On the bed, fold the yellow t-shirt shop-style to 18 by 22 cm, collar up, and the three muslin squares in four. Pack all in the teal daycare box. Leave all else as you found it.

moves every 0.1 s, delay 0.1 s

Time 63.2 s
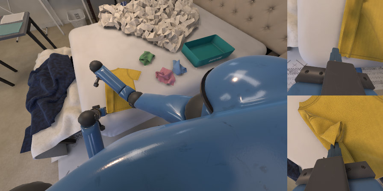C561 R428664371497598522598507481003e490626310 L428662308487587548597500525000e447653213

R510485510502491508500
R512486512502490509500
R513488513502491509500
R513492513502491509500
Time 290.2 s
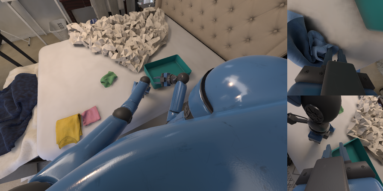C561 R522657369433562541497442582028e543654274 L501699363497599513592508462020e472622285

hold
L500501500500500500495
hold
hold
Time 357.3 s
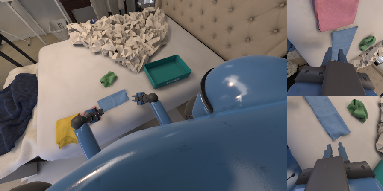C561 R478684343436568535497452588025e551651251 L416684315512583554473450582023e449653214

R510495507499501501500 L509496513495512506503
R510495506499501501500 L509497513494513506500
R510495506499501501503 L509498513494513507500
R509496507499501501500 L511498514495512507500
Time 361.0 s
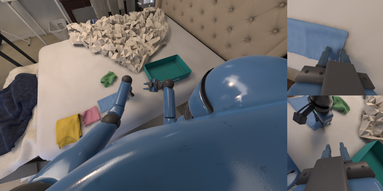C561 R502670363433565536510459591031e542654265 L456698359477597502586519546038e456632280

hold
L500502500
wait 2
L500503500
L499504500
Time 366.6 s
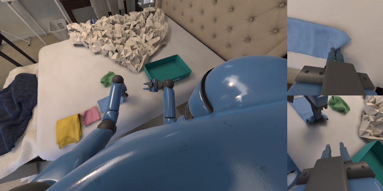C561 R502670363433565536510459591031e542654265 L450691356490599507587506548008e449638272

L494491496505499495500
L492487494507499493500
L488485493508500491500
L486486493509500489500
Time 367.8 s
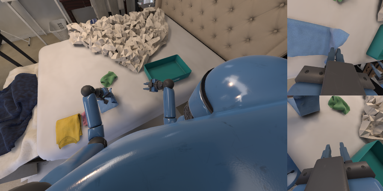C561 R502670363433565536510459591031e542654265 L431678346531588536578455543008e436648251

L479504489506503491500
L480507489505503492500
L481511489505503493500
L482513490504504494500
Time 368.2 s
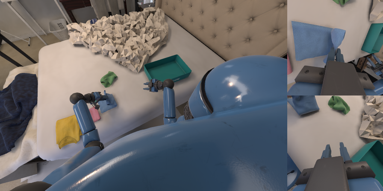C561 R502670363433565536510459591031e542654265 L422679341545578543572440535008e432649246

L483516491503504495500
L484517492502505496500
L487517492502505497500
L490515494501504498500
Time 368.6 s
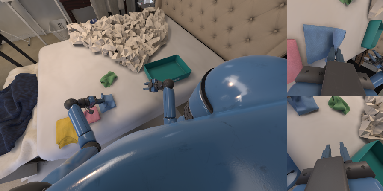C561 R502670363433565536510459591031e542654265 L415685337554572543568432527008e428649246

L493512496501503499500
L495509497
hold
hold
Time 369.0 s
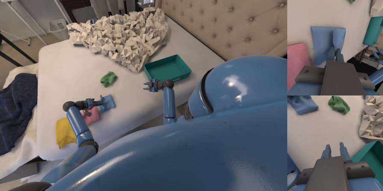C561 R502670363433565536510459591031e542654265 L411690335558570542568430522008e426648246

hold
hold
L499503499
L498505499
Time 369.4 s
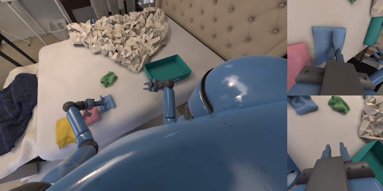C561 R502670363433565536510459591031e542654265 L411691334558570542568430522008e426648246

L497507498
L496509497
L495511496
L495511496
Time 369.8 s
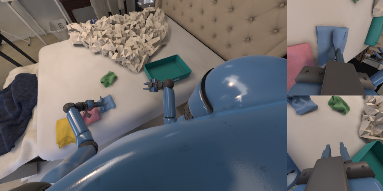C561 R502670363433565536510459591031e542654265 L410694333558570542568430522008e425648246

L496508497
L497505499
L499503500
L500502500
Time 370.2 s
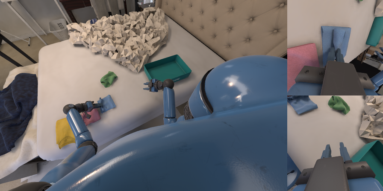C561 R502670363433565536510459591031e542654265 L408696332558570542568430522008e425648246

hold
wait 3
L500500500500500499505
hold
L499500500500500500508
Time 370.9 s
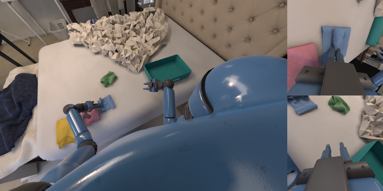C561 R502670363433565536510459591031e542654265 L408696332558569542568430522008e425648246

hold
L500500500
hold
hold
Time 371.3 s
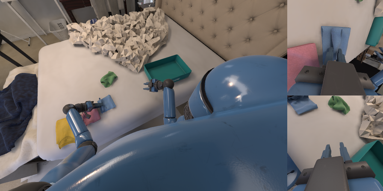C561 R502670363433565536510459591031e542654265 L408696332558570542568430522016e424648246

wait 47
L498501499
L496501498
L492501496
L490501495
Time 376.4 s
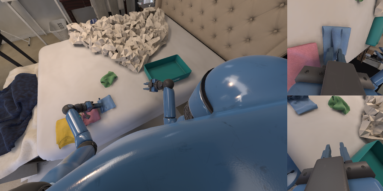C561 R502670363433565536510459591031e542654265 L407696332558570542568430522016e424648246

L489500495
L489499495
L489496495
L490493495
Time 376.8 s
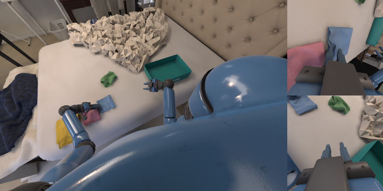C561 R502670363433565536510459591031e542654265 L402695329558570542568430522016e422647246

L493490496
L496489497499500501500
L498488498498500504500
L499488498498500506500
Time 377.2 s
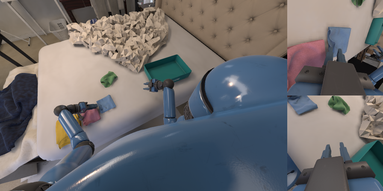C561 R502670363433565536510459591031e542654265 L399690328557571542569431523016e421647246

L499489498497499507500
L500490499497499507500
L500492500498499506500
L500495500499499504500
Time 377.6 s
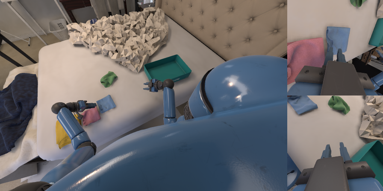C561 R502670363433565536510459591031e542654265 L399685327549578539575440527016e423648245

L500498500499500502500
hold
L500501500500500500500
L500502500
L500501500
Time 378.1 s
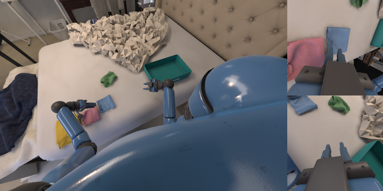C561 R502670363433565536510459591031e542654265 L399684327546580539577442528016e424648245

R496499501499502501500 L500499501501501502500
R491497503498503501500 L499496503502501503500
R484494506497505500500 L499493506503502505500
R478492508496508500500 L498489508504504508503
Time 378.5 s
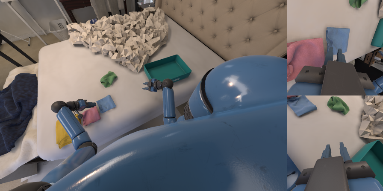C561 R500669364433565537512461591031e542654265 L399683328545580540578444526016e425648245

R473490509495510501500 L497486509504505509500
R471489510495510501500 L497485510505505510500
R470489511495510501500 L497486510505505510500
R470490511495510501500 L497486510505505509500
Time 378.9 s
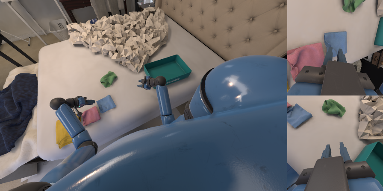C561 R489665368438567541525467591031e541654271 L398677331536583542587453517019e425648246

R470490511495510501500 L497486510504505509500
R470491511495509501497 L497486510504505509503
R470492511495509501500 L497486510504505508500
R470492511495509501500 L497487510503505507500
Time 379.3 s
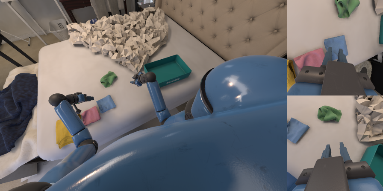C561 R475660373444570544539475589031e537653280 L396670336528585545593465507022e425647248

R469494511495509501500 L498488510502505507500
R469495512495509501500 L498488510502505507500
R470496512495509501500 L497488510502505507500
R470496512496509501500 L497489510502505506503
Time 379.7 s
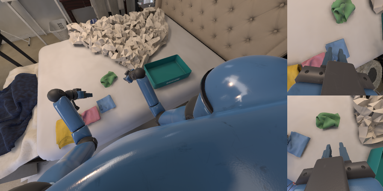C561 R462657378450573546551482584028e529650290 L395664340522586547597476499022e424646252

R470496511496508501500 L497489510501505505500
R469497511496508501500 L498489510501504505504
R469497512496508501500 L498489510501504506500
R469497512496508501500 L498490510501505506500
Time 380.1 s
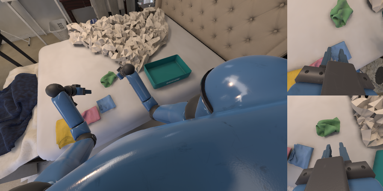C561 R448655384455575548562488578028e519646298 L394659345518586547598484491026e423643256

R469497512496507500500 L498490510500505505500
R469498512496507500500 L497490510500504504500
R469498512496507501500 L497491510500504504500
R469498513496507501500 L498491510500504504503
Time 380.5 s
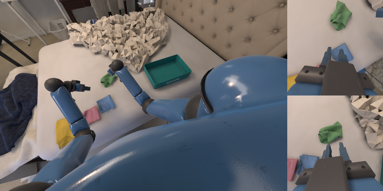C561 R434654389460578548571493570028e508639306 L393654349515587546598492484026e421641261

R469498513496507501500 L498491510499504504500
R470499512496507501497 L498491509499504504500
R472499511497507501500 L498492508499504503500
R475499510498505500500 L498494508498503503500
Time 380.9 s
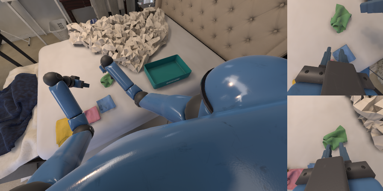C561 R421653395464581547578498562028e497628313 L392649354512589545598498478029e420637266

R482500507498503500500 L499496506499502502500
R489500505499502501500 L500498503499502501500
hold
R499501500500501500500
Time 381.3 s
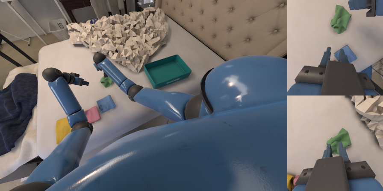C561 R412652398467582547582500558025e490620317 L392647356511590542597500474029e419635270

R500501500 L500501500
hold
L500502500
R500505500e500504501 L500505500e499503501
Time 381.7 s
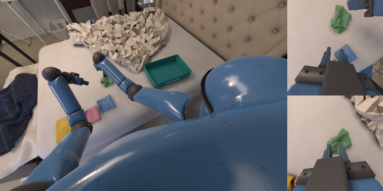C561 R412652399467582547582500557025e489619318 L391647356511590542597500474029e418634270

R500511500e500510501 L501511500e499510501
R500519500e500517501 L500518500e499516501
R500524500e500520500 L500524500e500520500
R500527500e501521500 L500528500e500521499
